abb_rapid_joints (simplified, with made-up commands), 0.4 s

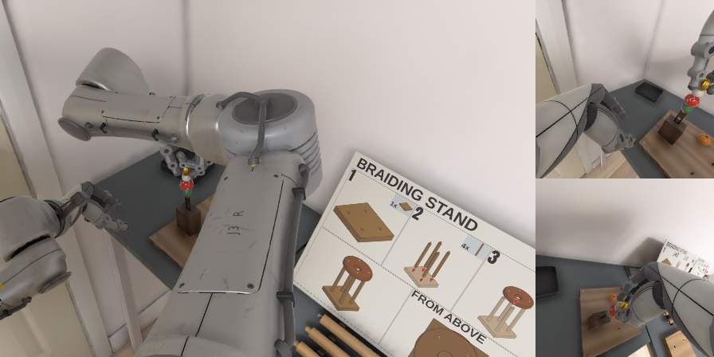R joints 90 12 -90 78 69 -103 144, 677 56 185, 0 0 -100, 50 -87 0, 13, tips 16 35 135, 26 65 136, 7 64 136, -11 43 71. L joints 4 13 -30 119 -18 -72 94, 585 153 90, 46 -48 -75, -72 -70 0, 15, tips 15 -29 135, 17 -72 135, 7 -47 80, -11 -44 71. Torso joints 784. Base. Camera 128 -263 737, 72 20 -67, 35 -93 10
T_ROB_R: MoveAbsJ [89.7,12.0,-89.7,77.7,69.5,-102.8,143.5], v10, fine, tool0;
T_ROB_R: g_MoveTo 13.2;
T_ROB_R: Set_thumb [16.0,35.2,134.8];
T_ROB_R: Set_index [25.7,64.9,135.8];
T_ROB_R: Set_middle [7.2,64.3,136.0];
T_ROB_R: Set_ring [-10.6,43.3,71.3];
T_ROB_L: MoveAbsJ [4.0,13.3,-29.5,119.2,-18.0,-72.1,93.7], v10, fine, tool0;
T_ROB_L: g_MoveTo 15.1;
T_ROB_L: Set_thumb [14.9,-28.5,134.5];
T_ROB_L: Set_index [16.6,-72.5,135.5];
T_ROB_L: Set_middle [6.8,-47.2,80.3];
T_ROB_L: Set_ring [-11.0,-43.5,71.4];
Set_torso [784.4];
Set_base [0.0,0.0,0.0];

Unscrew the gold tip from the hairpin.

T_ROB_R: MoveAbsJ [89.8,14.0,-90.7,81.8,66.7,-100.2,139.5], v50, fine, tool0;
T_ROB_R: g_MoveTo 0.0;
T_ROB_R: Set_thumb [17.3,46.0,131.3];
T_ROB_R: Set_index [24.8,58.6,133.9];
T_ROB_R: Set_middle [6.2,59.1,133.0];
T_ROB_R: Set_ring [-10.6,43.3,68.8];
T_ROB_L: MoveAbsJ [3.9,13.3,-29.6,119.2,-18.0,-72.1,93.7], v10, fine, tool0;
T_ROB_L: Set_thumb [14.9,-28.6,134.6];
T_ROB_L: Set_index [16.4,-72.9,135.5];
T_ROB_L: Set_middle [6.7,-47.1,81.1];
T_ROB_L: Set_ring [-11.0,-43.5,71.5];
Set_base [0.0,0.1,0.0];
